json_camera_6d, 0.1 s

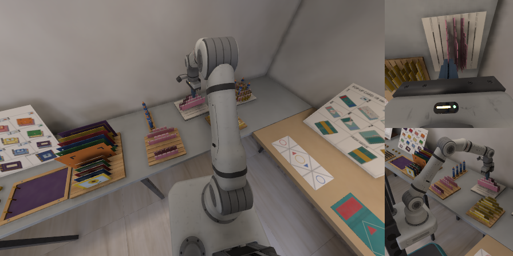R 7 -217 858, 3 59 81, -46 -71 53, 1. Camera 1482, 0 -61 -79
{"arm": {"position": [0.007, -0.217, 0.858], "rotation": [-0.885, 0.391, -0.253, -0.465, -0.706, 0.534], "gripper": 0.001}}

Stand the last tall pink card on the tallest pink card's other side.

{"arm": {"position": [0.008, -0.216, 0.861], "rotation": [-0.885, 0.391, -0.253, -0.464, -0.706, 0.534], "gripper": 0.000}}
